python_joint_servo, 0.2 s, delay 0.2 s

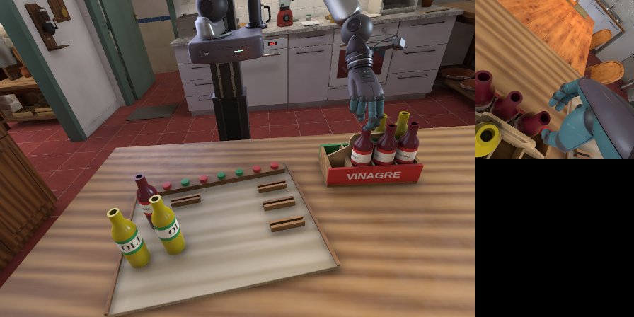R joints -76 64 -37 82 2 19 60, 494 439 204, 1 0 -100, 100 4 1, 38, tips 14 20 124, 24 74 125, 7 74 125, -10 40 63, -21 39 58. Torso joints 893. Base. Camera 1122 165 559, -81 -11 -58, -5 99 -12
arm.servo_j([-1.327, 1.124, -0.649, 1.428, 0.043, 0.331, 1.045])
arm.gripper.move(0.038)
arm.move_thumb(0.014, 0.020, 0.124)
arm.move_index(0.024, 0.074, 0.125)
arm.move_middle(0.007, 0.074, 0.125)
arm.move_ring(-0.010, 0.040, 0.063)
arm.move_little(-0.021, 0.039, 0.058)
torso.move(0.893)
base.move(0.000, 0.000, 0.000)

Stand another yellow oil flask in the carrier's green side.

arm.servo_j([-1.214, 0.963, -0.638, 1.576, 0.009, 0.281, 0.929])
arm.gripper.move(0.039)
arm.move_ring(-0.010, 0.040, 0.065)
arm.move_little(-0.021, 0.039, 0.059)
